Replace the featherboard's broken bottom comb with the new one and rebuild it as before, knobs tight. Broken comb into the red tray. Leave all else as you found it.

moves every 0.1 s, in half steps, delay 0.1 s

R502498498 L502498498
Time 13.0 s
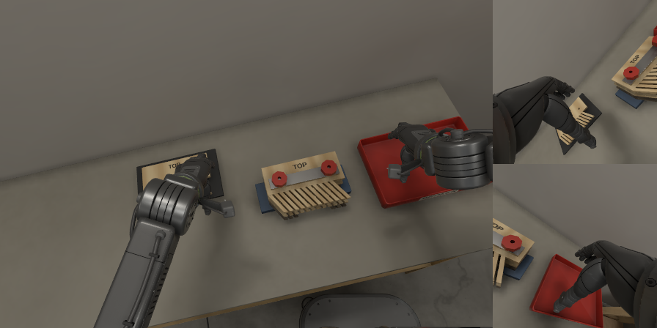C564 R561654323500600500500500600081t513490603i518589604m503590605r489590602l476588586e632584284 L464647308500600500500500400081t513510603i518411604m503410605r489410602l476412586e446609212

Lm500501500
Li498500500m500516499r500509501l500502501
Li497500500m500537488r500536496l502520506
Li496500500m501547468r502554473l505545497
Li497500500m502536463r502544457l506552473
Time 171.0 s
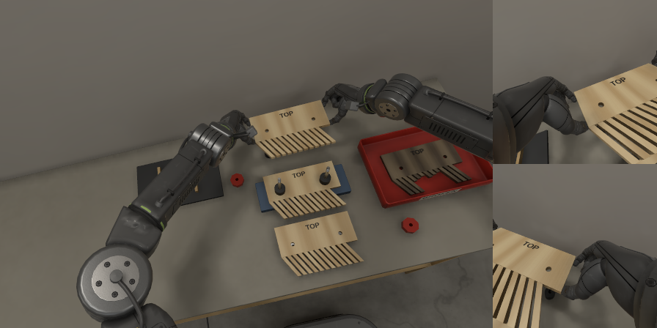C564 R532671364455589491481500598027t511511604i513566605m505536562r492534556l482532550e609625291 L483670352545589511524500403027t511488605i513434606m506464562r492466555l482468550e441612257

R511486388 L531488396500504498500
R511490376i502500501e576482466 L533492384i502499500
R511498374t514501500e566488468 L533498382t513500499
R509506386498502502500 L531504394500504498500
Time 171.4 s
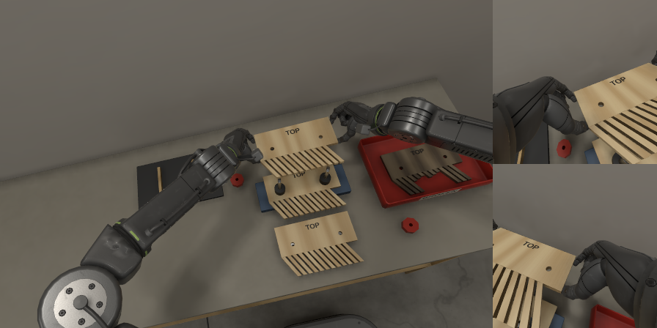C564 R535669348454589492482499598027t511512604i513567605m505536562r492534556l482532550e621623286 L486669337545589511523500403027t511488605i513433605m506464562r492466555l482468550e434607250

R507514404 L528512412t513500499
R502516430t515500500 L524514438t514500500
R498514454 L518514460
R494510474 L514510478i501501500
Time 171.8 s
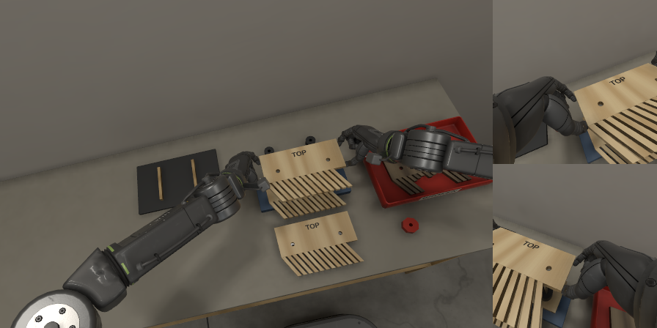C564 R538671334454589492483500599027t511512604i513567606m505536562r492534556l482532550e630623282 L488671324545589510522500402027t512487604i513433605m506464562r492466555l482468550e427607243

Rt515500500
hold
Rt516500500i502499500 Lt515501500
hold
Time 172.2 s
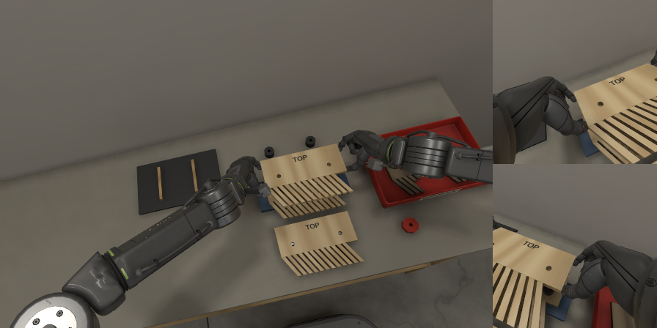C564 R538672333454589492483500599027t512512604i513567606m505536562r492534556l482532550e631623281 L489672323545589510521500402027t512488604i512433605m506464562r492466555l482468550e426608242

R490498494
Ri501500499
Lt516500500
Rt516501499
Li502500501
Ri501500501
Rt517501499 Lt517500500
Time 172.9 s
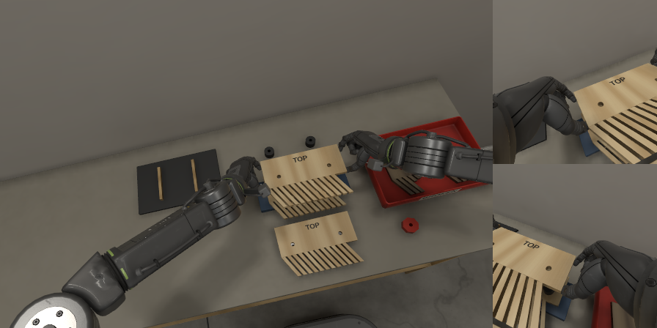C564 R538672332454589491483501598027t512512604i513566604m505536562r492534556l482532550e631623281 L489672323545589510521500402027t512488604i512434605m506464562r492466555l482468550e426608242

L512498498
R490500496 L512500498
R490504496 L512504500
R492508496t517502500 L514508500
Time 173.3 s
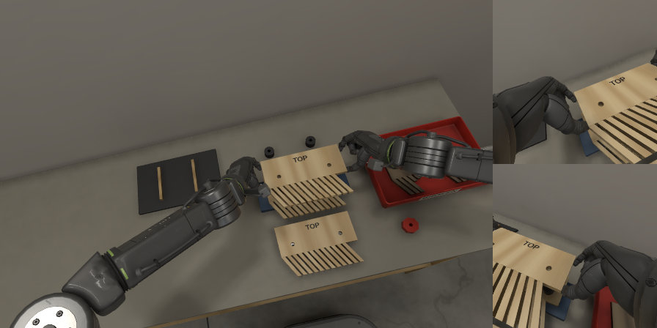C564 R539672332454589491483500598027t512512604i513567605m505536562r492534556l482532550e631623281 L489672323545589510521500402027t512488605i513434606m506464562r492466555l482468550e426608242

R490512496 L512512500t517499499
R490512494 L512512498i502500500
R490510494 L512510498
Lt516500499
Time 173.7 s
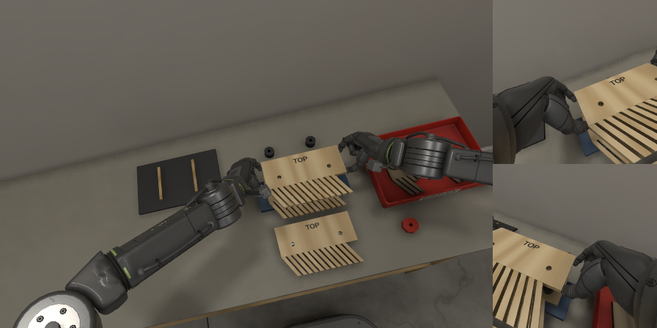C564 R539674333454589491483501598027t512512604i513567605m505536562r492534556l482532550e631624281 L489674323545589510521500402027t512488605i513433606m506464562r492466555l482468550e426609243

hold
Ri501499500 Li501501499
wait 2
Rt516502499
hold
Li501501501
Rt516501500 Lt515499500
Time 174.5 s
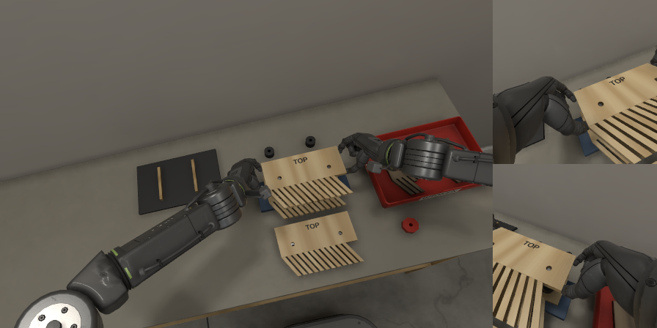C564 R539675333454589491482500598027t512512604i513567605m505536562r492534556l482532550e631625281 L489675323545589510521500402027t512488604i513433605m506464562r492466555l482468550e426610243

hold
R490502496 L510502498
R490508496 L510510498
R490522494t516502500 L510522498i502500500
R490536494 L510536498
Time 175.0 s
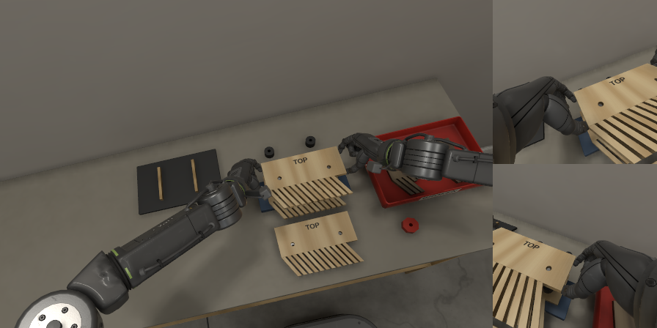C564 R539675333454589491482501598027t512512605i513566605m505536562r492534556l482532550e631625281 L489675323545589510521500402027t512488604i512434605m506464562r492466555l482468550e426610243

R490548494 L512548498t515498500e508530516
R490556494e486526508 L512556498
R490552494 L512552498
R490546494t516502499 L512544498
